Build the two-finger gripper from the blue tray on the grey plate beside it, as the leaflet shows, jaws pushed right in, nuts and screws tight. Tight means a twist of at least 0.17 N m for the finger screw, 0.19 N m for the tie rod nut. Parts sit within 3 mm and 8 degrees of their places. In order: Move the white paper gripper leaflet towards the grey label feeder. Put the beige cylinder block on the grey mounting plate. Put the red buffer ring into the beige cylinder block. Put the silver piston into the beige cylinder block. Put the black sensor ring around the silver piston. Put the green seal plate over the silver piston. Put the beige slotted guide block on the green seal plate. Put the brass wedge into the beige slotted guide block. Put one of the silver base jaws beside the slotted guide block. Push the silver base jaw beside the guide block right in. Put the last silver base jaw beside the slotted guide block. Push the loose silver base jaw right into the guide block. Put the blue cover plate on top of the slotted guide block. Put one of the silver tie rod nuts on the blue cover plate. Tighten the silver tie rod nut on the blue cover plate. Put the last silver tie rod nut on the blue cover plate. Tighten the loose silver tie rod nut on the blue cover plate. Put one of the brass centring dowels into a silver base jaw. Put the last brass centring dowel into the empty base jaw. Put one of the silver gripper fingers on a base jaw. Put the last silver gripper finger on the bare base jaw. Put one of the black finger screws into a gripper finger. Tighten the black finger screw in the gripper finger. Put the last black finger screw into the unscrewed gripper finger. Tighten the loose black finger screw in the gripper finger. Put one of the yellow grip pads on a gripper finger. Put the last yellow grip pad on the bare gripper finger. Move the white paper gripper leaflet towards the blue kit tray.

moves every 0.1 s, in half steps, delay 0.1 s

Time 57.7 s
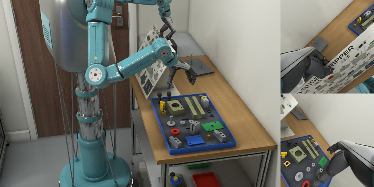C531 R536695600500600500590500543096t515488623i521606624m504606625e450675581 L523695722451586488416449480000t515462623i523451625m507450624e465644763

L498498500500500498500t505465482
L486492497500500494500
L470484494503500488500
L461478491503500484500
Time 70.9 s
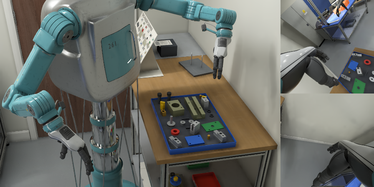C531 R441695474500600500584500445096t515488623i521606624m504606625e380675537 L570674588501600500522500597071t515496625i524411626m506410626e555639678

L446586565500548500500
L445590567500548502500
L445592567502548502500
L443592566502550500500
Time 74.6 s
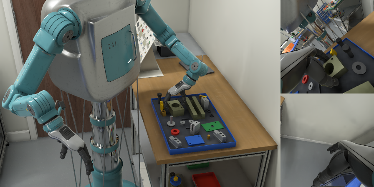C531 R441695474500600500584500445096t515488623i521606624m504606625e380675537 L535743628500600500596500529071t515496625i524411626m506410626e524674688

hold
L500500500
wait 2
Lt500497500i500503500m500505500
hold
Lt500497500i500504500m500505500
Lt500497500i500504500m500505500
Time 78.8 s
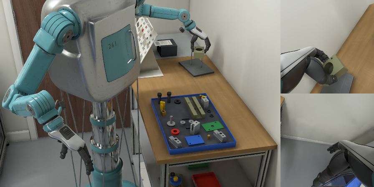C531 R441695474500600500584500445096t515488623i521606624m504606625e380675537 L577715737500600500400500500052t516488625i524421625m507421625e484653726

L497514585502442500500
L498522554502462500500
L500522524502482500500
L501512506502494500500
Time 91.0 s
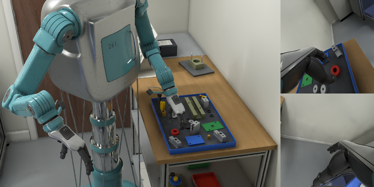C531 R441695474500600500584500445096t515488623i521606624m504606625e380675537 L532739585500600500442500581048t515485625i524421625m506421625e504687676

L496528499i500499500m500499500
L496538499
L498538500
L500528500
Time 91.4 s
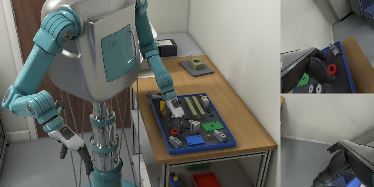C531 R441695474500600500584500445096t515488623i521606624m504606625e380675537 L531746584500600500442500581051t515486625i524421625m506421625e503687675

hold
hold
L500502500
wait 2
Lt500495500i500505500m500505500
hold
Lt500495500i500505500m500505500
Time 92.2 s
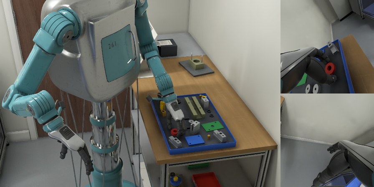C531 R441695474500600500584500445096t515488623i521606624m504606625e380675537 L531747584500600500442500581048t515485625i524423625m506423625e503688675

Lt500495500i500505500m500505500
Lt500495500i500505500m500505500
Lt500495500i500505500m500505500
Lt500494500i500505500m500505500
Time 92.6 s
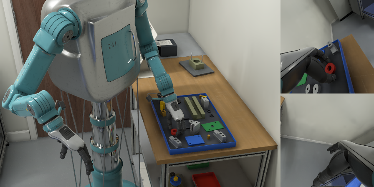C531 R441695474500600500584500445096t515488623i521606624m504606625e380675537 L531747584500600500442500581038t515482625i524429625m506429625e503688675

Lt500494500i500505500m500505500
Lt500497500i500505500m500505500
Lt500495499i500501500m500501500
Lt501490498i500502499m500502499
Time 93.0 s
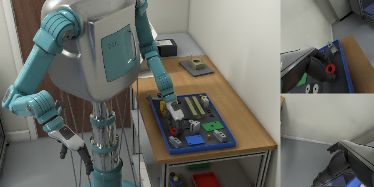C531 R441695474500600500584500445096t515488623i521606624m504606625e380675537 L531747584500600500442500581033t515482625i524433626m506434626e503688675

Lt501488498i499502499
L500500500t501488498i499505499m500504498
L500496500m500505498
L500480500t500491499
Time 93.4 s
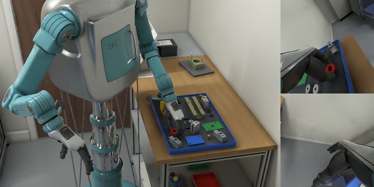C531 R441695474500600500584500445096t515488623i521606624m504606625e380675537 L531747584500600500442500581032t515480625i524432626m506433625e503688675

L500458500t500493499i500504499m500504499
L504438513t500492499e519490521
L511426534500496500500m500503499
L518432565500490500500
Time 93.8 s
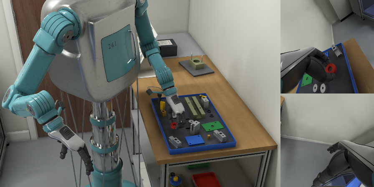C531 R441695474500600500584500445096t515488623i521606624m504606625e380675537 L532735587501600500441500581032t515480625i524433626m506433625e505686679

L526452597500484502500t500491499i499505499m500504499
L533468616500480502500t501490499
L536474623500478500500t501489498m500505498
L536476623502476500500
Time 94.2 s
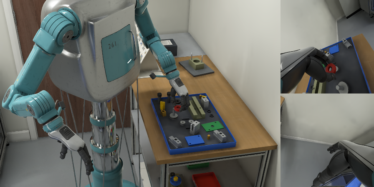C531 R441695474500600500584500445096t515488623i521606624m504606625e380675537 L538727607500600499432500573032t515480625i524433626m506433626e505680694

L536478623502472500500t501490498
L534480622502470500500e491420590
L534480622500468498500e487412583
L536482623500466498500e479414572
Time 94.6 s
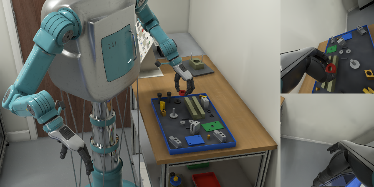C531 R441695474500600500584500445096t515488623i521606624m504606625e380675537 L546722636500600499417500556032t515480625i524433626m506433625e503660719

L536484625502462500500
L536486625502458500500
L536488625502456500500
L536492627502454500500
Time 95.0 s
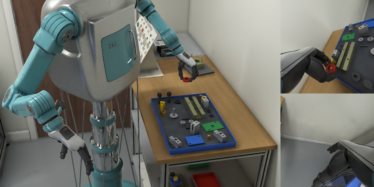C531 R441695474500600500584500445096t515488623i521606624m504606625e380675537 L553719662500600499404500530032t515480625i524433626m506433625e495645729

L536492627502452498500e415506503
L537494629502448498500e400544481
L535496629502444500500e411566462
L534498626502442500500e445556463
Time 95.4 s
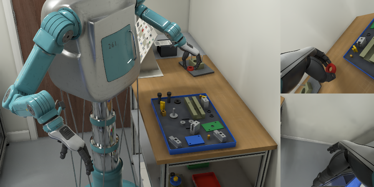C531 R441695474500600500584500445096t515488623i521606624m504606625e380675537 L561717689500600500400500493032t515480625i524433626m506433625e477650727

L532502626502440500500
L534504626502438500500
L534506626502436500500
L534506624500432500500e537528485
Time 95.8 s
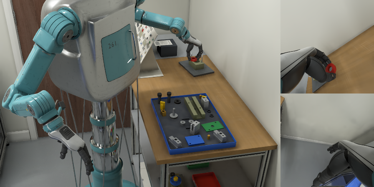C531 R441695474500600500584500445096t515488623i521606624m504606625e380675537 L568717716500600500413500451032t515480625i524433626m506433625e476657723

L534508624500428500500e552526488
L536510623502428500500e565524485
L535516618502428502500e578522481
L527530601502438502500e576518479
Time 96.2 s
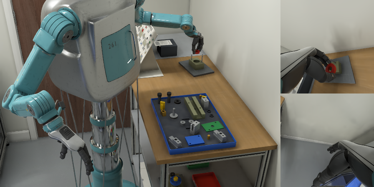C531 R441695474500600500584500445096t515488623i521606624m504606625e380675537 L575718739500600500443500418032t515480625i524433626m506433625e485660721

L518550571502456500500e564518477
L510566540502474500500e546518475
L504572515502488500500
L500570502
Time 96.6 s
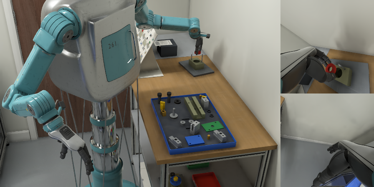C531 R441695474500600500584500445096t515488623i521606624m504606625e380675537 L579728752500600500468500405032t515480625i524433626m506433625e499664717

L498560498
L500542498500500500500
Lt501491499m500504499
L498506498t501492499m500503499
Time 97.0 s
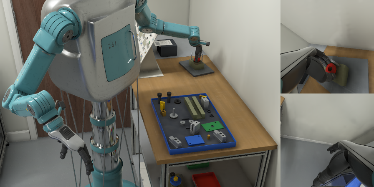C531 R441695474500600500584500445096t515488623i521606624m504606625e380675537 L579739752500600500469500405032t515480625i524433626m506433625e503667712

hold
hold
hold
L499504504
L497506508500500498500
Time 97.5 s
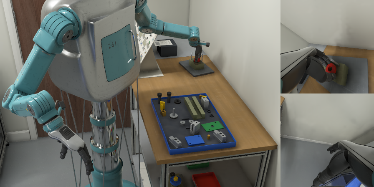C531 R441695474500600500584500445096t515488623i521606624m504606625e380675537 L578739752500600500469500405032t515480625i524433626m507433625e502667712

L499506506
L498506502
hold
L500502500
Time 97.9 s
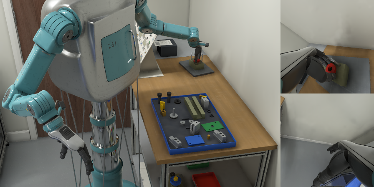C531 R441695474500600500584500445096t515488623i521606624m504606625e380675537 L578740753501600500469501405032t515480625i524433626m507433625e503668712

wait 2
Lt500496500i500502500m500502500
Lt501500500i500501500m500501500
Lt500501500i500499500m500499500
Lt500502500i500498500m500498500
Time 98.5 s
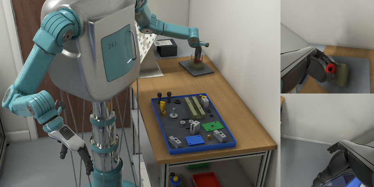C531 R441695474500600500584500445096t515488623i521606624m504606625e380675537 L578740753501600500469500405034t516481625i524432626m507432626e503668712

Lt500502500i500498500m500497500
Lt500504500i500497500m500497500
Lt500507500i500492500m500492500
Lt500507499
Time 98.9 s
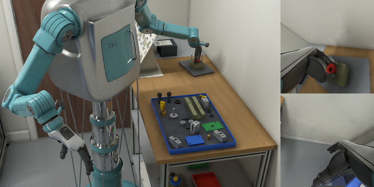C531 R441695474500600500584500445096t515488623i521606624m504606625e380675537 L578740753501600500469500405037t516482625i524430626m507430626e503668712

Li500495499
Lt500502499
Lt500497500m500498499
Lt500496500
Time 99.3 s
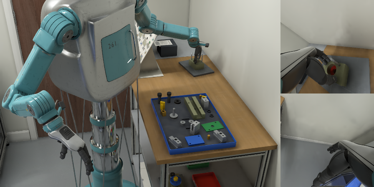C531 R441695474500600500584500445096t515488623i521606624m504606625e380675537 L578740753501600501469501405050t515488624i524422625m507423625e503668712

L500486500m500498500
L500460500t500496500i499501500m500501500
L494442483500506500500t500493500i499503500m500504500
L485438455500516500500t500499500i500501500m500501500
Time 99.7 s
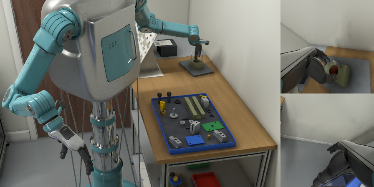C531 R441695474500600500584500445096t515488623i521606624m504606625e380675537 L578733752501600501467501405044t516483624i523423625m507423625e499666715

L473452423500526500500e434490520
L465474396500536500500i500499500e429496514
L460492379498542502500e431500504
L458500374498544502500e439500499
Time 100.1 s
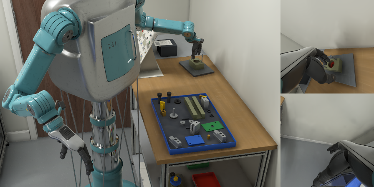C531 R441696474500600500584500445096t515488623i521606624m504606625e380675537 L571726732501600501446501416045t515483624i524423625m507423625e485665717

L458500374498544502500e448498498
L458500374498544502500e456498497
L459500372498544500500e466498497
L459500372500544500500e474498496
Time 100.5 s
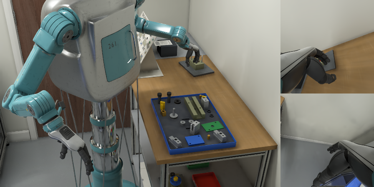C531 R441695474500600500584500445096t515488623i521606624m504606625e380675537 L563726706501600500422501437045t515483624i523423625m507423625e475665717

L458500374500544502500e482502495
L458500374498544502500e491504495
L458502374498544502500e497508491
L460502375498544500500e504514488
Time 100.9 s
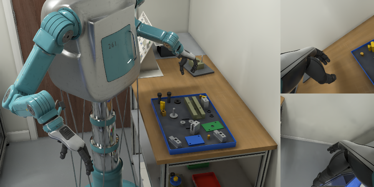C531 R441695474500600500584500445096t515488623i521606624m504606625e380675537 L554726679500600500406500465045t515483624i523423625m507423625e473666715

L460502377498544500500e511520483
L458502376500542502500e517524478
L458500376500542502500e522528473
L460502375498544502500e523532467
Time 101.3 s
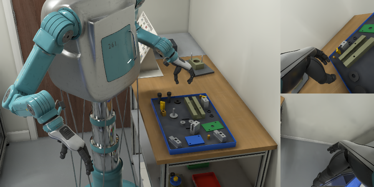C531 R441695474500600500584500445096t515488623i521606624m504606625e380675537 L545726653500600501400500495045t515483624i523423625m507423625e476671710

L460504377498544502500e524536459
L460502377498544500500e528538452
L458504376500544500500e528540446
L458504376500542502500e530540438
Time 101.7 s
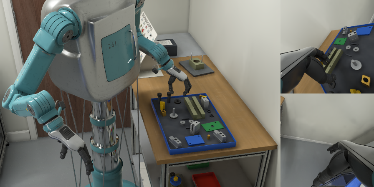C531 R441695474500600500584500445096t515488623i521606624m504606625e380675537 L537727627501600500404500527045t515483624i523423625m507423625e481680700

L460504379498542502500e530536434
L463504383498542502500e530530432
L470510406500534500500e525522443
L481518440500520500500
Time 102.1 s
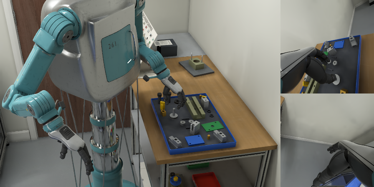C531 R441695474500600500584500445096t515488623i521606624m504606625e380675537 L530727605500600500414500551045t515483624i523423625m507423625e486685689

L490520472498510502500
L497512491
L500504498
hold
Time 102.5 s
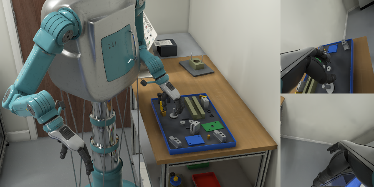C531 R441695474500600500584500445096t515488623i521606624m504606625e380675537 L528730599500600500418500557045t515483624i523423625m507423625e488687684

hold
L504486515500490500500t500495500i500505500m500505500
L509476534500480500500t500489500i500510500m500510500
L515482561500464500500t500498500i501500500m500500501
L521496578500452500500t500495500i500501500m500501500
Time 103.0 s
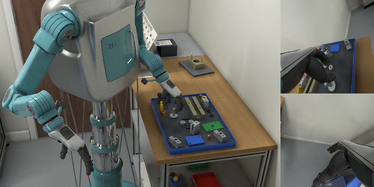C531 R441695474500600500584500445096t515488623i521606624m504606625e380675537 L528728602500600500414500551036t515479624i523428625m507428625e486687685

L517512563500460500500t500499500i500504500m500504500
L511524536502476498500t500497500i500504500m500505500
L506520515502490498500t500497500i500504500m500505500
Lt500497500i500503500
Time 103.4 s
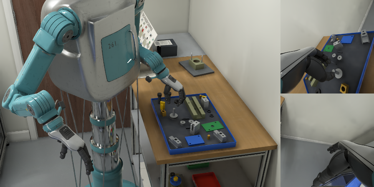C531 R441695474500600500584500445096t515488623i521606624m504606625e380675537 L532730615500600500403500526028t515475624i524432625m507432625e478685689

Li500501500
L500500502500500500500i500501500
L500500500m500501500
Lt500495499i500503499m500503499
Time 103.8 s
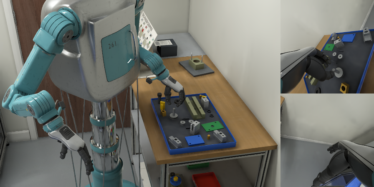C531 R441695474500600500584500445096t515488623i521606624m504606625e380675537 L532730615500600500403500526024t516473624i524434625m507434625e478685689

Lt500499500i500501500m500501500
L500510500t500496500i500502500m500502500
L500528500t499501501i500499501m500499501
L500540500
